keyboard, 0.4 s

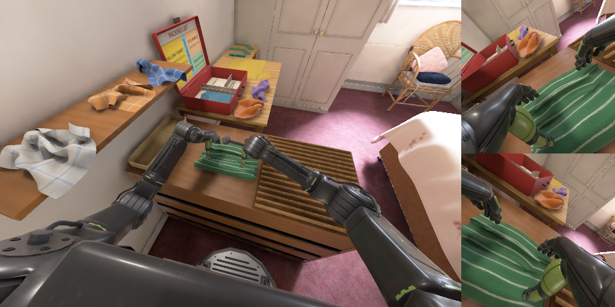R 66 561 451, -14 99 5, 25 -1 97, 88, tips 15 -4 124, 21 98 126, 4 98 125, -12 98 122, -27 95 107. L -82 561 497, 14 99 -4, -34 1 -94, 88, tips 15 5 124, 21 -98 125, 4 -99 125, -13 -98 122, -28 -96 107. Base. Head 12 50. Camera 1316, 0 77 64, 100 0 0

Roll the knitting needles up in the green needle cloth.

R> a11 f1 s36 L> a11 f1 s35
